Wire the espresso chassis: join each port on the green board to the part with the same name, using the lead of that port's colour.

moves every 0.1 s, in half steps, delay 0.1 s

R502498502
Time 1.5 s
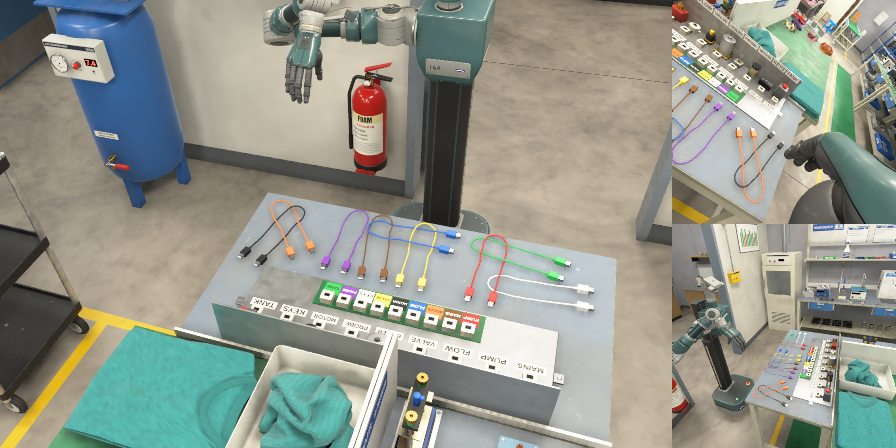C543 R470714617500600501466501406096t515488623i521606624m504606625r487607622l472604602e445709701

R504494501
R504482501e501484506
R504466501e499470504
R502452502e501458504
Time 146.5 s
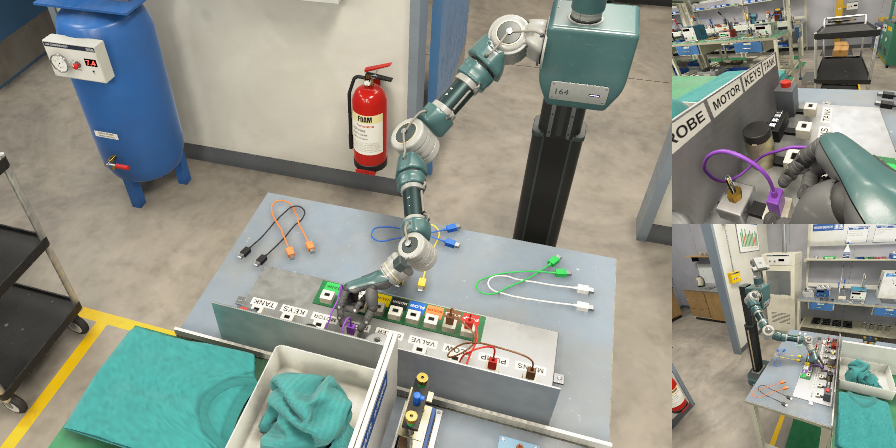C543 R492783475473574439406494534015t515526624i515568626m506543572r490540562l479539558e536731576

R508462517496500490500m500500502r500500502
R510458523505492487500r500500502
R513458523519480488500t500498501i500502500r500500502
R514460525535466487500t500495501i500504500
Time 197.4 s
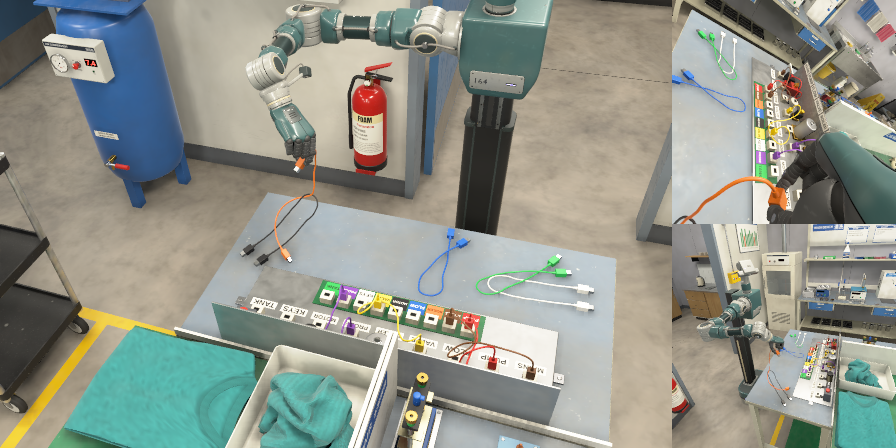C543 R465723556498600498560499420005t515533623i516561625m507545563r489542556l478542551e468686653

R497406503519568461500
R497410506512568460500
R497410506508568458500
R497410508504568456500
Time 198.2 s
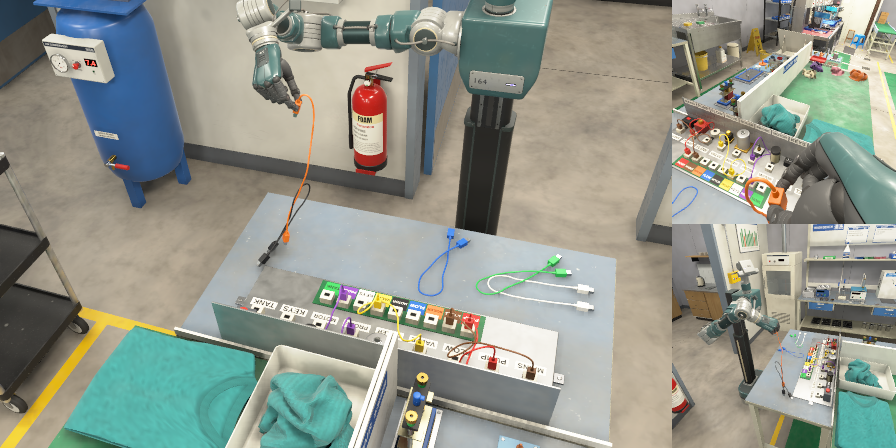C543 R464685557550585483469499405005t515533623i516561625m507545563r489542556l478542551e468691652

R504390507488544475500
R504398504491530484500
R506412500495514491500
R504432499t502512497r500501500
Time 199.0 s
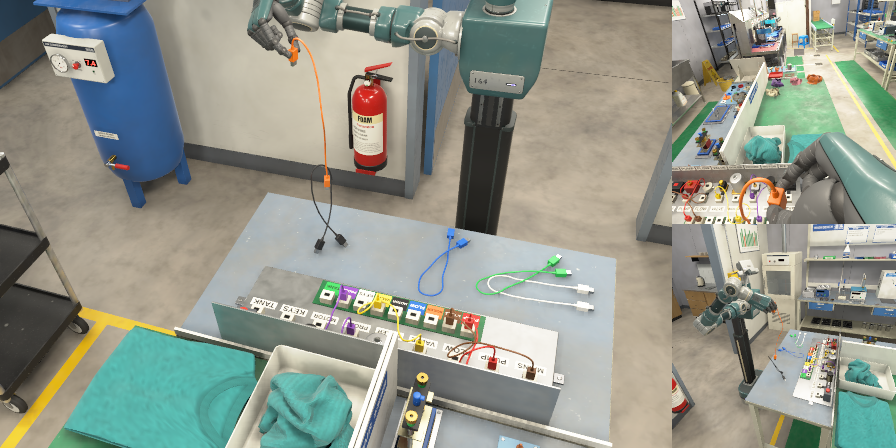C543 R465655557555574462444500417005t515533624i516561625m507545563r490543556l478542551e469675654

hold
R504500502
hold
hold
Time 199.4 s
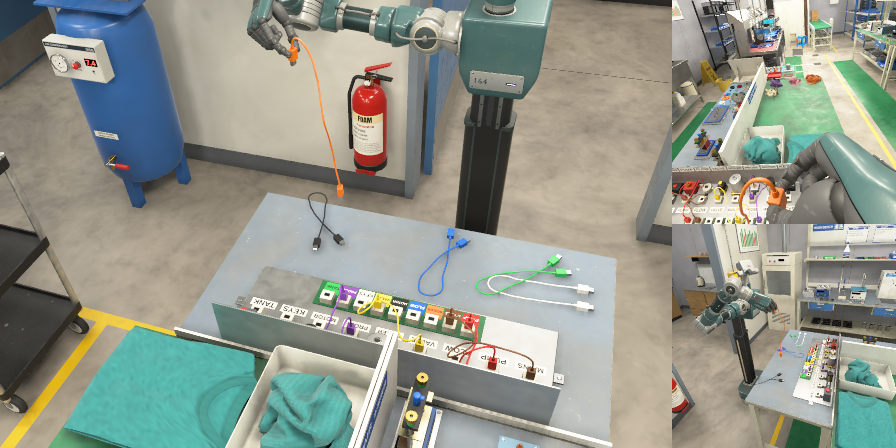C543 R465655557555574462443500418005t515533624i516561625m507545563r490543556l478542551e469675654

hold
R506500503
hold
hold
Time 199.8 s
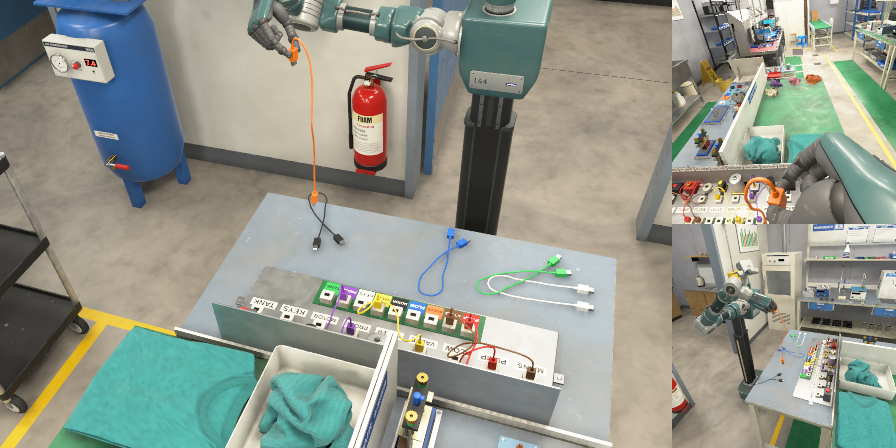C543 R465655557555574462443500418005t515533624i516561625m507545563r490543556l478542551e469675654

hold
hold
hold
hold
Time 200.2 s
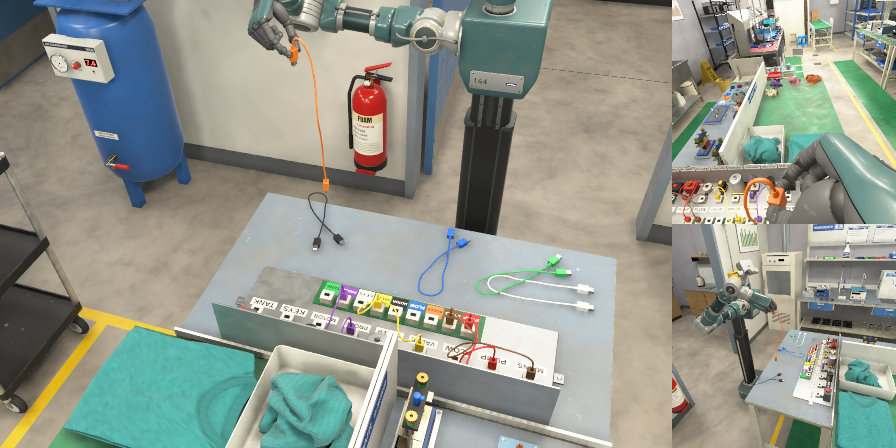C543 R465655557555574462443500418005t515533624i516561625m507545563r490543556l478542551e469676654

hold
hold
hold
hold
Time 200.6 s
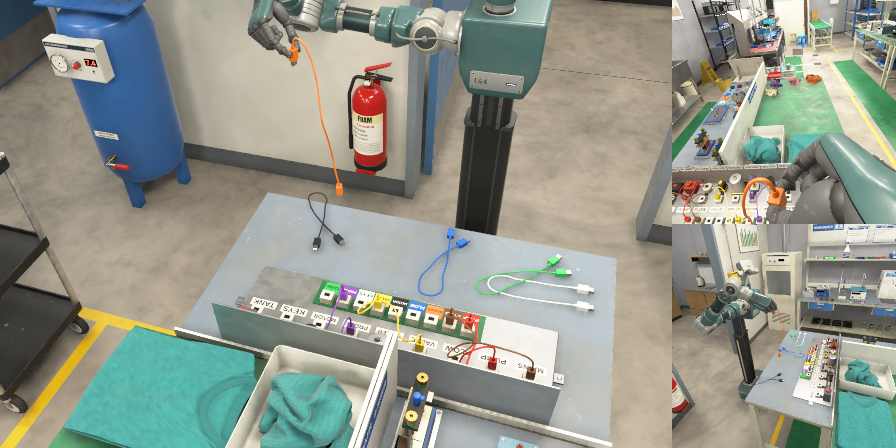C543 R465655557555574462443500418005t515533624i516561625m507545563r490543556l478542551e469676654

hold
hold
hold
hold
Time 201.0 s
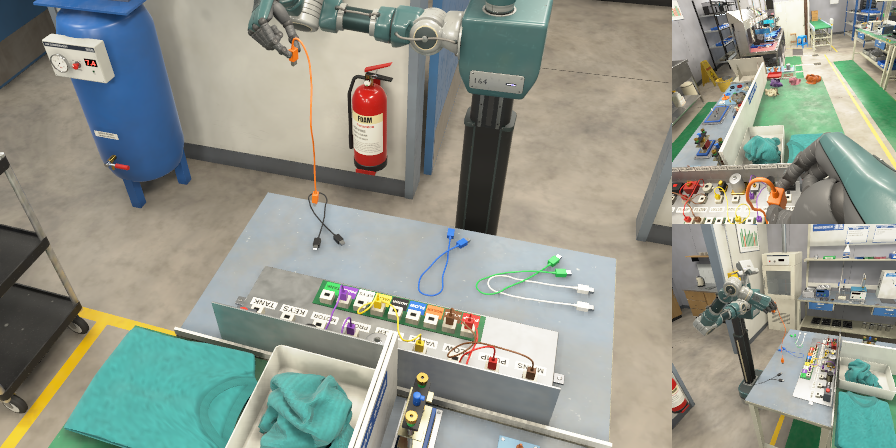C543 R465655557555574462443500418005t515533624i516561625m507545563r490543556l478542551e469676654

hold
hold
hold
hold
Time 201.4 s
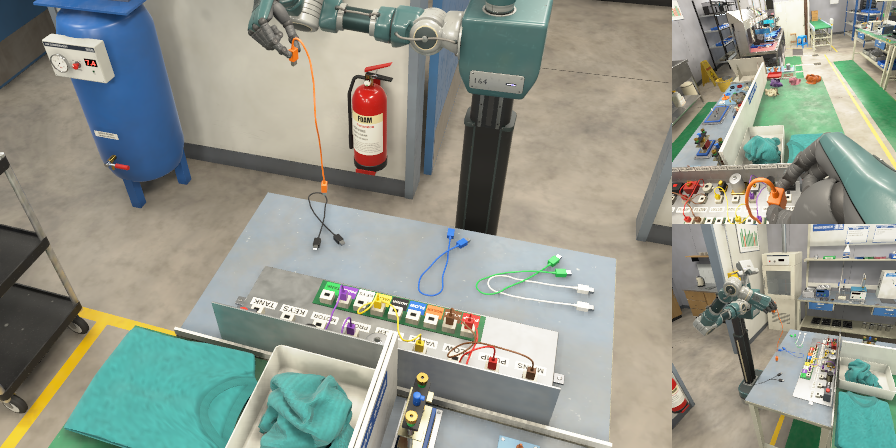C543 R465655557555574462443500418005t515533624i516561625m507545563r490543556l478542551e469676654

hold
hold
hold
hold
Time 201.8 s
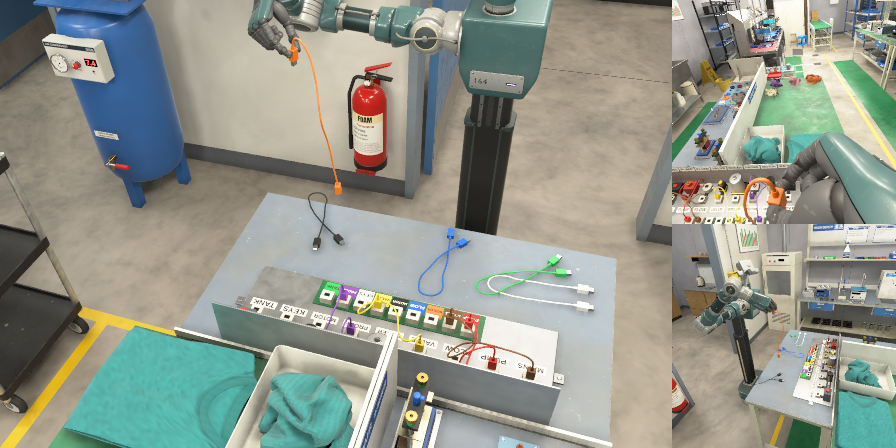C543 R465655557555574462443500418005t515533624i516561625m507545563r490543556l478542551e469676654

hold
hold
hold
hold
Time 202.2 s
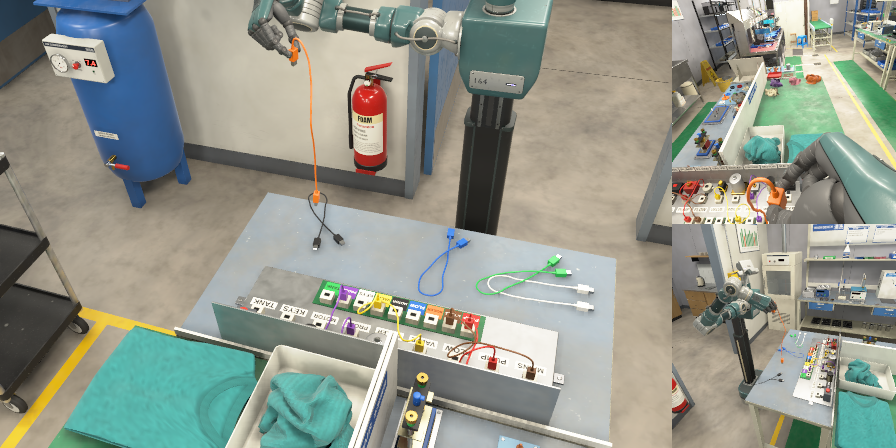C543 R465655557555574462443500418005t515533624i516561625m507545563r490543556l478542551e469676654

hold
hold
Rt503513496
hold
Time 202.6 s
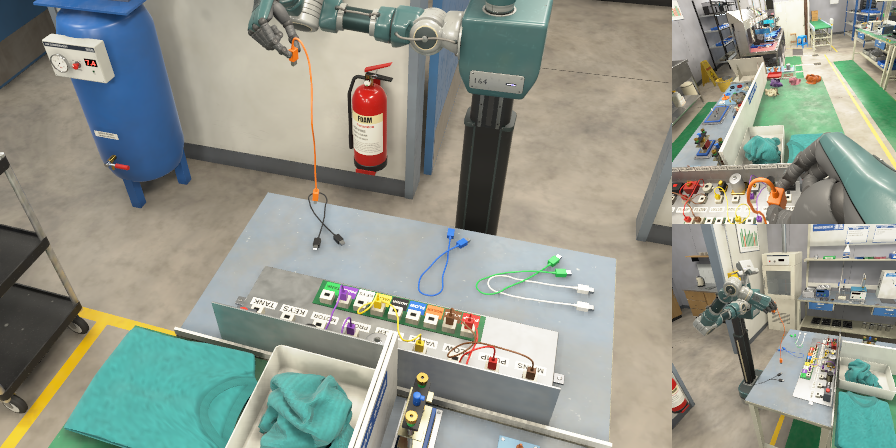C543 R465655557555574462443500418005t516533624i516561625m507545563r490543556l478542551e469676654

hold
hold
hold
hold
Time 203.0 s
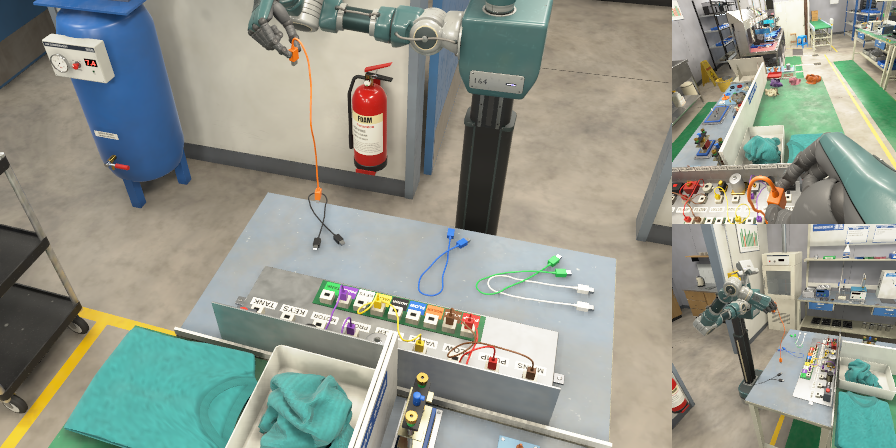C543 R465655557555574462443500418005t517533624i516561625m507545563r490543556l478542551e469676654

hold
hold
hold
hold
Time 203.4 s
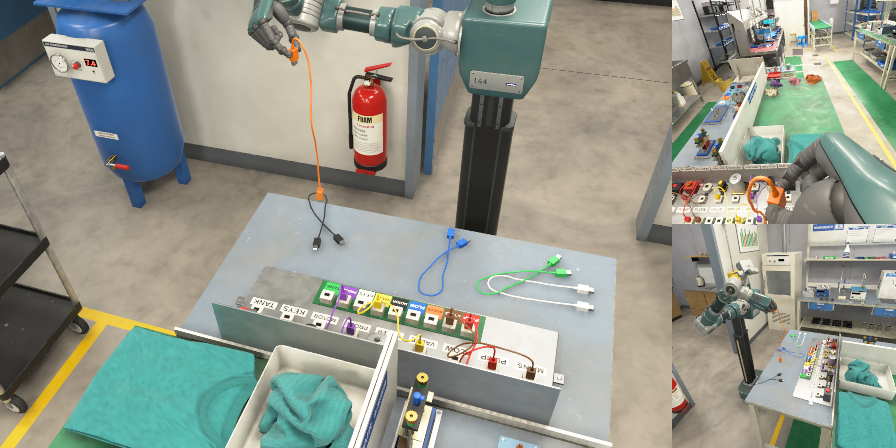C543 R465655557555574462443500418005t517533624i516561625m507545563r490543556l478542551e469676654

hold
hold
Rt500513496
hold
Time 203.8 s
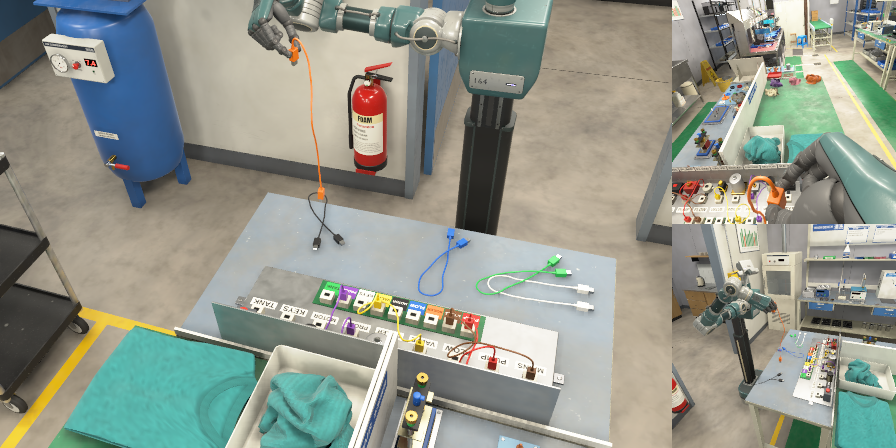C543 R465655557555574462443500418005t517533624i516561625m507545563r490543556l478542551e469676654

hold
hold
hold
hold
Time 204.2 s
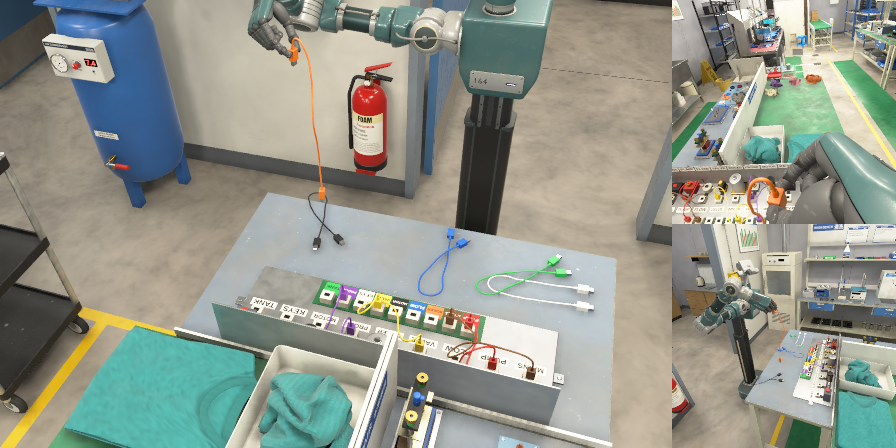C543 R465655557555574462443500418005t516533624i516561625m507545563r490543556l478542551e469676654

hold
hold
hold
hold
hold
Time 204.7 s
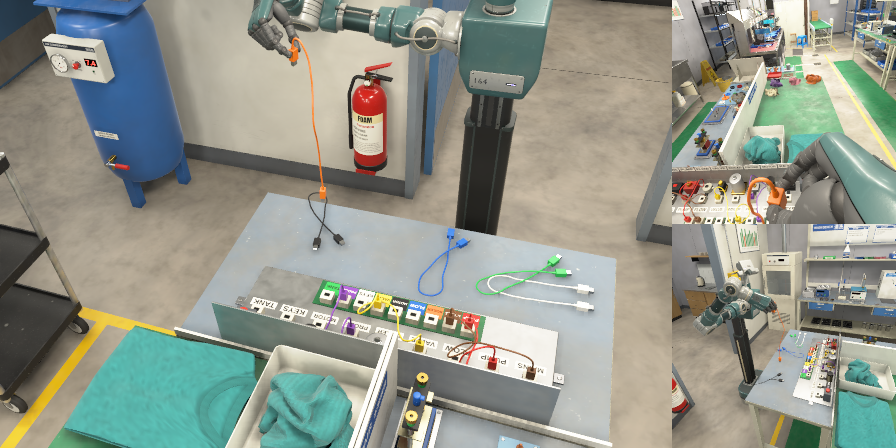C543 R465655557555574462443500418005t516533624i516561625m507545563r490543556l478542551e469676654

hold
R510520502
R518548502499498499500
R527588500496494493500e498618486
R533618497491490487500e511650488
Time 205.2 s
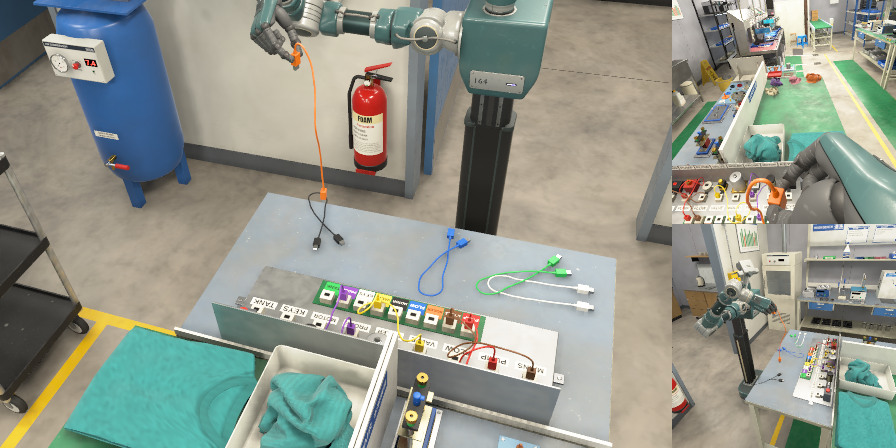C543 R466659557555574462443500418005t516533624i516561625m507545563r490543556l478542551e468681653

R536636495491488484500
R537636490491490484500
R538630485495502491500
R538630476499516499500
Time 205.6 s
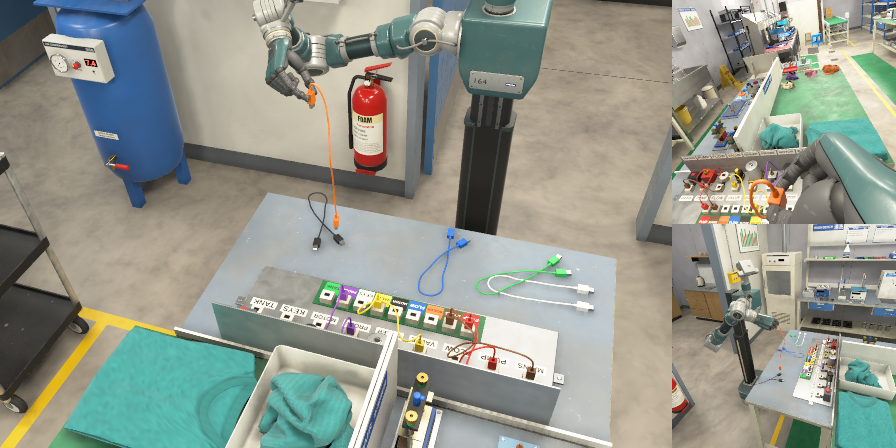C543 R473685555565565462449500414005t516533624i516561625m507545563r490543556l478542551e472711651

R540628469501534501500
R541626462503548503500
R548618454503556503500
R554606446503556503500
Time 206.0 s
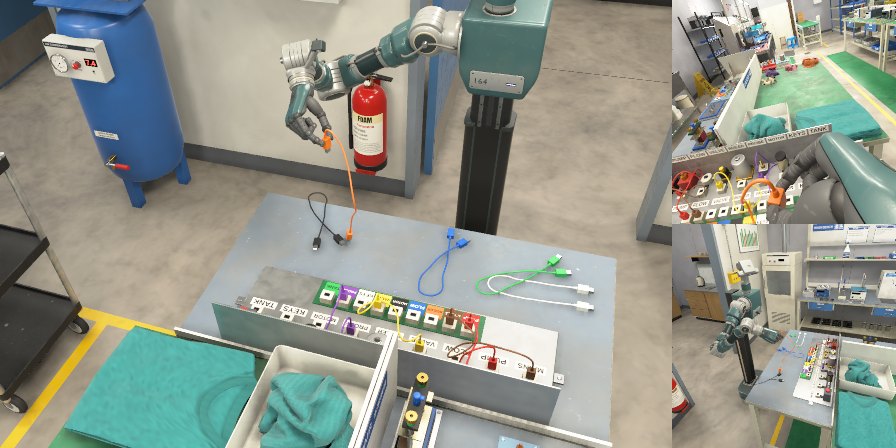C543 R480711549556565449432501426005t515533624i516561625m507545563r490543556l478542551e485732655

R563596435503554503500e541562462
R569586424503550503500e546576420
R578572413501548501500e562586384
R585562409501548501500e580582362
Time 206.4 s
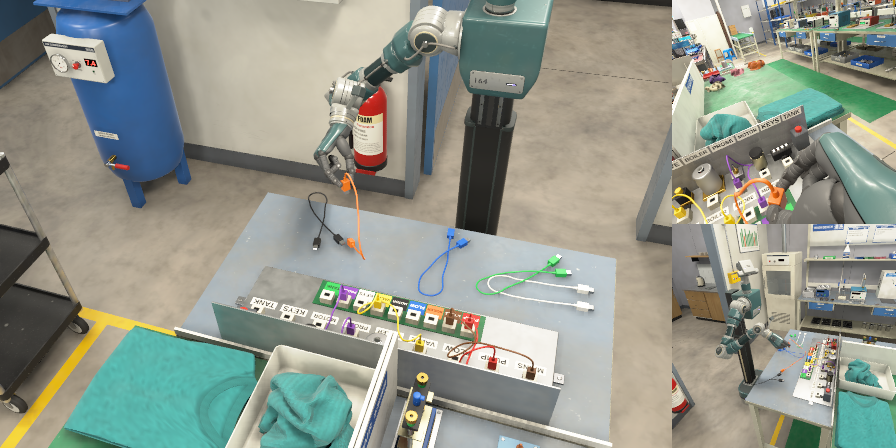C543 R492732536533567434410501456005t515533624i516561625m507545563r490543556l478542551e494745649

R591554407504550502500e598570352
R594550407504550502500e610552354
R595546406504548502500e617534361
R595546406504546502500t502513496e618516371
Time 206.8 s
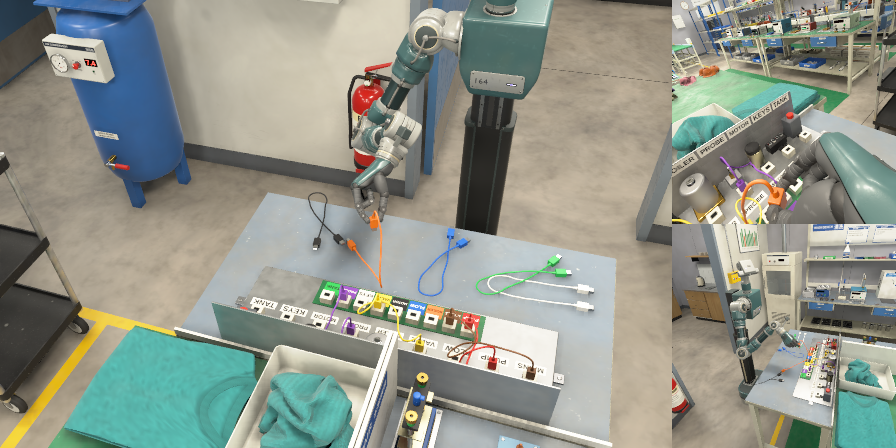C543 R509744516509569428401501489005t515533624i516561625m507545563r490543556l478542551e513759619

R594548404503544500500e613498381
R591556407503542500500e609484393
R585568412503536500500e581470405
R576580420503530500500e543456410
